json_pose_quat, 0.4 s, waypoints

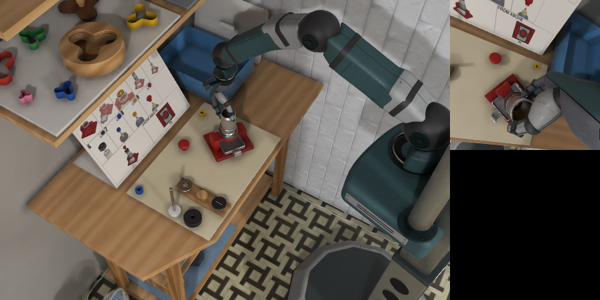R 613 133 149, -58 11 -80, 79 -15 -59, 56, tips 15 8 124, 22 78 125, 4 80 125. Base. Camera -164 872 1426, 43 -40 -81, -69 -72 -1
{"arm": {"position": [0.613, 0.133, 0.149], "rotation": [0.242, -0.731, -0.607, 0.198], "gripper": 0.056, "thumb": [0.015, 0.008, 0.124], "index": [0.022, 0.078, 0.125], "middle": [0.004, 0.080, 0.125]}, "base": [0.000, 0.000, 0.000]}

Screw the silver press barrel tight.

{"arm": {"position": [0.611, 0.129, 0.149], "rotation": [0.311, -0.924, -0.212, 0.069], "gripper": 0.041, "thumb": [0.016, 0.023, 0.123], "index": [0.021, 0.069, 0.124], "middle": [0.004, 0.073, 0.124]}}
